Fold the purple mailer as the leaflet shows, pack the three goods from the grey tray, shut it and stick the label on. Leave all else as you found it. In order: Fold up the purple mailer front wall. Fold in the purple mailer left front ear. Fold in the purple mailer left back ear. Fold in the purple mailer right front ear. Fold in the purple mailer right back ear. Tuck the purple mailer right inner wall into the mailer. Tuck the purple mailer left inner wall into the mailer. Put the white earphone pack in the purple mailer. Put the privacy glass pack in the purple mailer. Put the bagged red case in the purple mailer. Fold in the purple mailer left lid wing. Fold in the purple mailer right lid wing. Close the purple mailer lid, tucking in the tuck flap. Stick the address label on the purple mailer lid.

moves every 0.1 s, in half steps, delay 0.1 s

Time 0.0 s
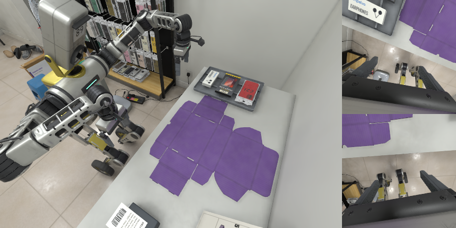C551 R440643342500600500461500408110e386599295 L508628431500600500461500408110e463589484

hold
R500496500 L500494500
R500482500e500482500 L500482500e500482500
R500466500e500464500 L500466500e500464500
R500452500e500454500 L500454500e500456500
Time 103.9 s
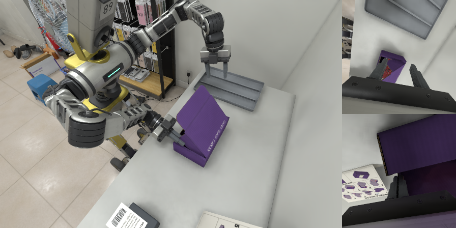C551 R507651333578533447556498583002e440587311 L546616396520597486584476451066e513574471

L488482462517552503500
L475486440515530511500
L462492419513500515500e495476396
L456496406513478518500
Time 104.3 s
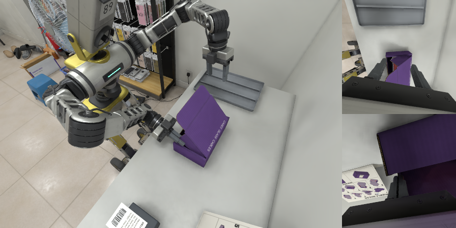C551 R507651333578533447556498583002e440587311 L543613388513599492566485426066e514572461

L454496403511470519500
L457506411508474519500
L462520422508478514500
L469534439503486508500
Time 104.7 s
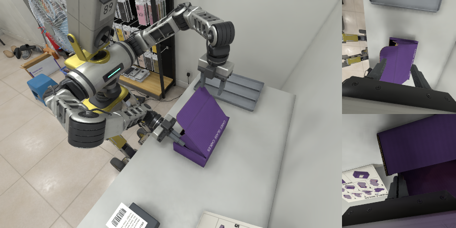C551 R507651333578533447556498583002e440587311 L533612368500600501579501439066e511570435

L474544457
L479550481
L477552502500500500497
L483554510
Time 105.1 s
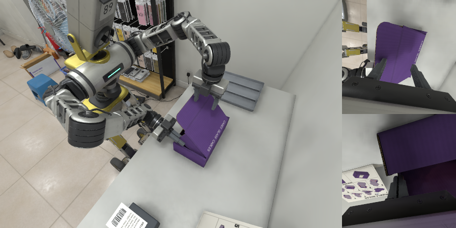C551 R507651333578533447556498583002e440587311 L526621359496600503582505444066e510574426

L490562507500500500492e512510514
L500558500497500495500e510508515
L506544498491500487492
L508532497485500479500
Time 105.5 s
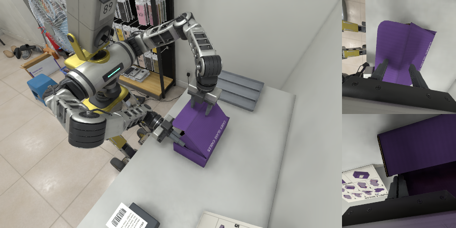C551 R507651332578533447556498583002e440587311 L524631360496600503583505444057e512576430

L508520497482500471493
L509514496480500468500
L509514496478500469500
L509512496484500477500
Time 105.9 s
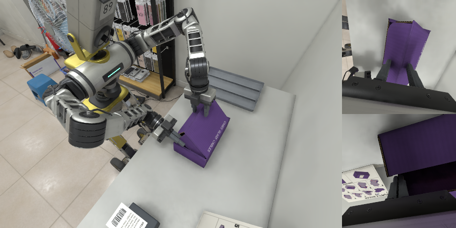C551 R507651332578534447557498582002e440587311 L525635359518598488581479445042e513572438

L506508498492500489500
hold
hold
R498500501502498499516
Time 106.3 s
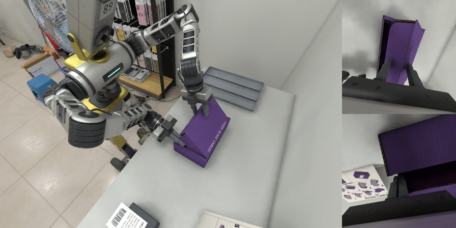C551 R507651332578534447557498582002e440587311 L525636359525595483579470447042e513572440

hold
R500500500
hold
R497500502 L504504499
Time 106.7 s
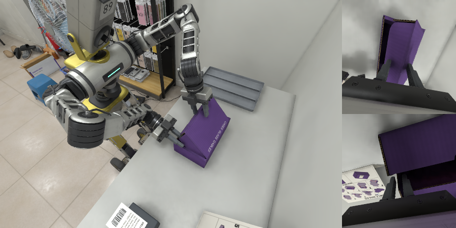C551 R507651332578534448556498583018e440587311 L525636359525595483579470447043e513572440

R482492513500502500500
R467486523502504503500e503484510
R461484518509504513500e486476498
R461488503516504526500e462468478 L503506500499500496500
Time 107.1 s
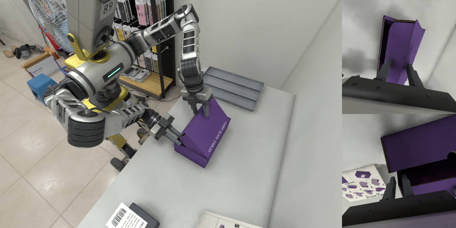C551 R503649335577535447557498582018e440586311 L526636359525595483579470447043e513572440

R466494480525502539500e434464458 L500520503492500486500
R470498465529498548500e414462451 L493532507485500476500
R464494449520490549500 L490538510482500471500
R455490443505480545500 L488542511481500469500
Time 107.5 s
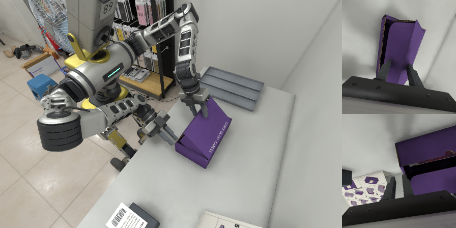C551 R496648332564562454559500581018e427578304 L525639359534591477576459449043e513571441

R447488439485470535500 L488542511479500471500
R443486440470460526503e408500467 L489538508482502474500e497502490
R440484439463456521500e402526462 L492522503490502485500
R441484437462456519500e395542462 L496508501499500498509
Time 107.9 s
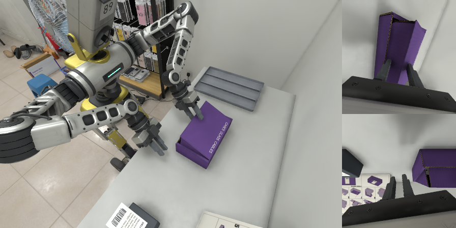C551 R485645320554575461538520590018e407575296 L522648361552578464564437456043e512570441

R441484437462456519500e386556468 L495508503506500508500
R442484438463456521505e383568477 L490512507510500515508
R442484438463456521500e378566491 L487516509515500521500
R439486435462456519500e377574506 L487518509518500526500
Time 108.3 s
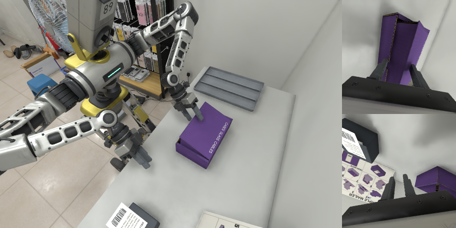C551 R472641306556572459503548588023e382587289 L521650362549580466566440455060e512570441

R437492435462456519500 L489518508520500528500
R430500432462456519500 L492516506518500529500
R422514428465456520500 L493516505518500529500
R415530425467458519500 L495514503520500528500
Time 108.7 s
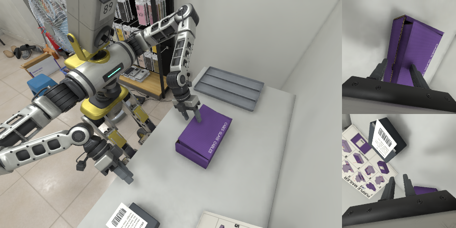C551 R455640290561568459465569563023e349610297 L518653364530593479577464447060e514574440

R417550424468462517500 L497514502520500528500
R430560432473470514500 L497514502520500528500
R466558455484482509500 L498512501516500523500
R497548478 L500510500512500516500
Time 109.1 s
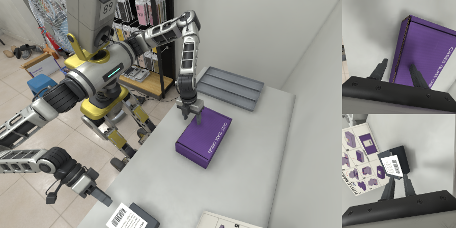C551 R439650275563567461444574537023e334621311 L517656365510599493582488444060e516579436

R507526493 L500506500507500510500
L500498500502500503500
L500476500
L503454500
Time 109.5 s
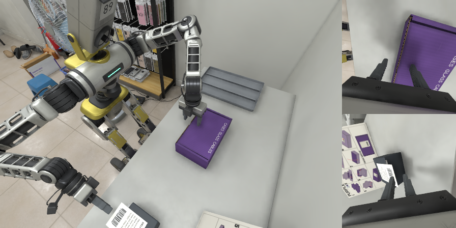C551 R440655274563567461443574535023e335620310 L517656365504600497582495443060e516581435

L503442500
L500446500
L500468500
hold
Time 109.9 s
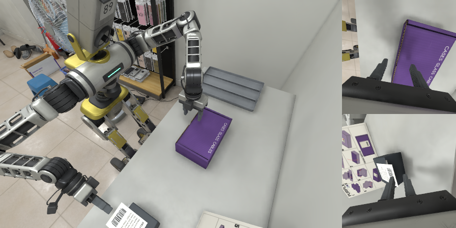C551 R440655274563567461443574536023e335620310 L517645365504600497582495443060e515577437

hold
hold
R503500498
R516502491
R527504483
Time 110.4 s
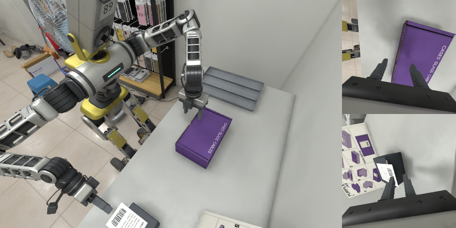C551 R440655274563567461443574536023e335620310 L517644365504600497582495444060e515576437

R532502483
R530500484
R521488488
R511480495
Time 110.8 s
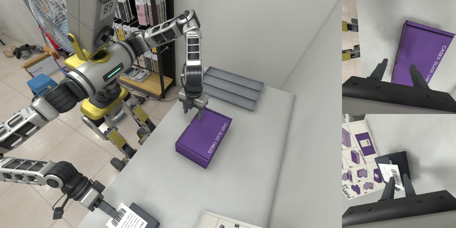C551 R447656270563567461443574536023e341616304 L517644365504600497582495444060e515576437

R505482497
R503494498499500498477
R503496498
R507494493
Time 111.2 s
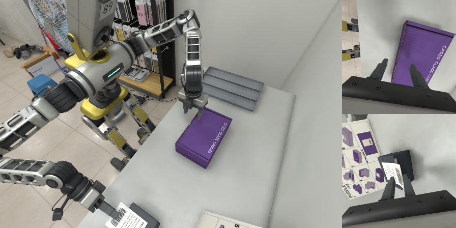C551 R447653270563568461443574536006e342615303 L517644365504600497582495443060e515576437

hold
R503504498
R507490495
R510470493
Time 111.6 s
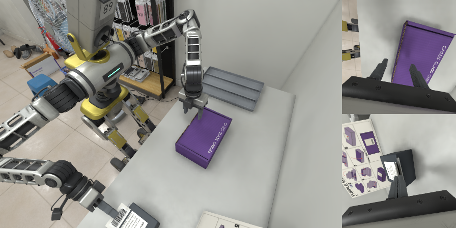C551 R448651269563567461443574535000e343614302 L517644365504600497582495444060e515576437

R515444490
R514428492 L504498499498500501489
R517414503 L521500495494500502500e501500504
R521412519 L542502487488498504481
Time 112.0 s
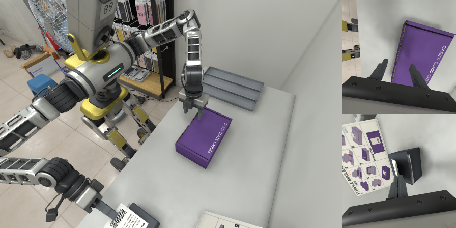C551 R451640268563567461443574535000e345612300 L518644365504600497582495444049e515576437

R543438550 L563500482483498504500
R567470578 L577500477479500505482
R581492590500502500500 L583502476476500507500
R580500593500502500500 L582502477476498507488
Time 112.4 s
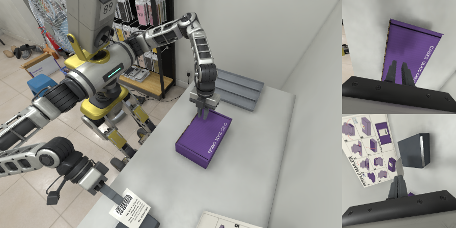C551 R460627278563567461443574535000e355604294 L530644361501599485583491445012e517581439

R580500596e609432477 L569502480481498504500
R580500596e618432487 L553500485485500503500
R580500593500502500500e629438499 L529500492491500501500
R580502593e633448511
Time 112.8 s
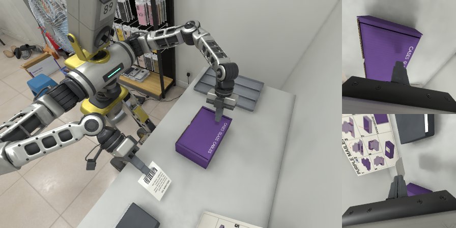C551 R477627298563567460443574536000e378590289 L545644356496596471584487447000e519588439

R581500594e633454526
R581498594e630462538
R580500596500502500500e629472551
R580500596e620480559
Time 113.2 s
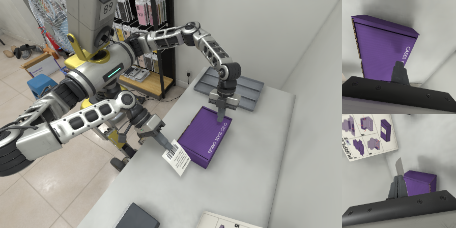C551 R497627320562567459444574537000e414579297 L546645356497595470584486447000e520588439

R580500596e609486568
R580500593e599490574
R576506586e590502576
R570512575500500497500
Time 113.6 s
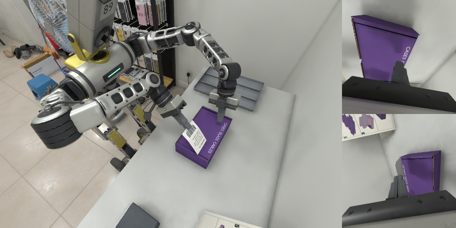C551 R513627338561567458444574537000e432576308 L546645356497595470584486447000e520588439

R552522549
R532528521500500500500
R512520504
R504506499
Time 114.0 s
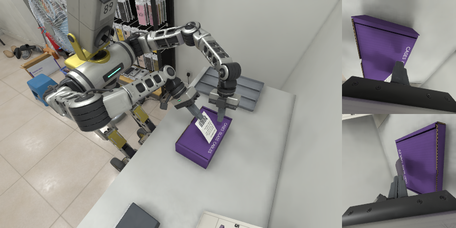C551 R524631350561567458444574538000e444580319 L546645356497595470584486447000e520588439

hold
hold
hold
hold
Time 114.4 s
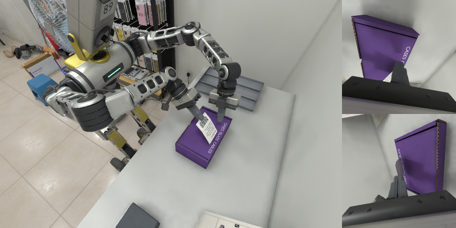C551 R525632350561567458444574538000e445580320 L546645356497595470584486447000e520588439

R498512501
R498524501
R495536503
R490540507 L498500497
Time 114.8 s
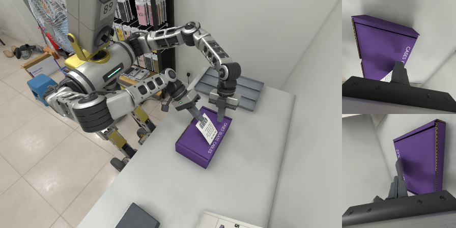C551 R525636350561567458444574538000e445582319 L546645356497595470584486447000e520588439

R485542510 L488504484
R483542510 L480508468
R486540508 L469514453
R490538507 L462518446
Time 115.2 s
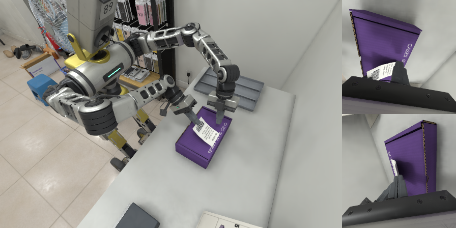C551 R522645352561567458444574538000e447586319 L543646352497595470584486447000e519589434

R492532506 L465524451
R495522503 L473528462
R497514502 L486530480
L495530493
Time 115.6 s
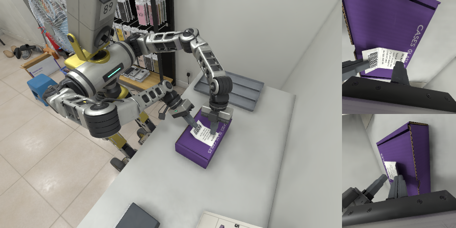C551 R520651353561567458444574538000e448589320 L536651342496595470584487447000e517592427

L499526498
L500520500
L500516500
R500500500500498500510 L500516500501500502500
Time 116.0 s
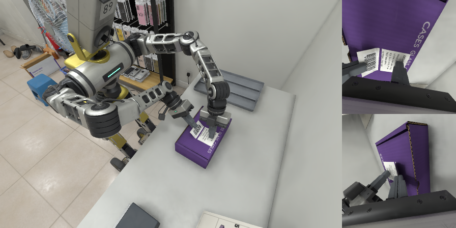C551 R520651353562567458445574538000e448589320 L536654342497595469584486448000e517593427

hold
R498498501
R490488507
R480476514
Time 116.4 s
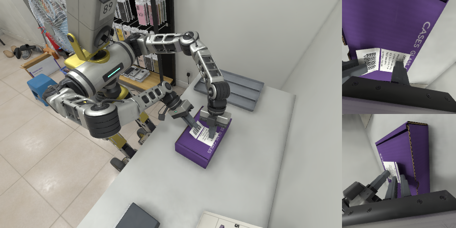C551 R520651353562567459445575537010e448589320 L536654342496595469584486448000e517593427

R476468515
R476472512501502502507 L498512501
R474476491505502507500 L497498502
R470480468509500513519e463478465 L492482506
